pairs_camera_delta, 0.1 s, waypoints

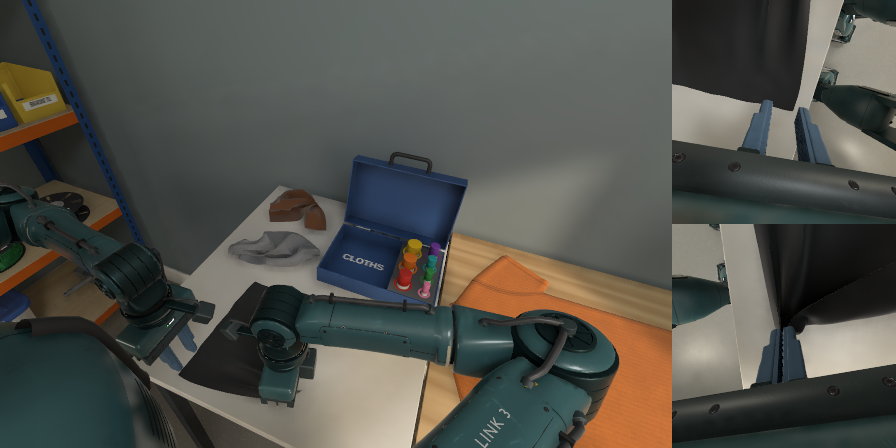R -79 274 544, -4 77 64, 11 -64 76, 2. L -265 226 565, 5 78 63, -37 60 -71, 26. Base. Camera 605, 5 -77 -64

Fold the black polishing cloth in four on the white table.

R: position x=+0 y=+0 z=+0 grip=+2 | L: position x=+50 y=-29 z=+23 rotation rx=-0.1 ry=+0.0 rz=-0.1 | base forward=+0 left=+0 turn_left=+0.0
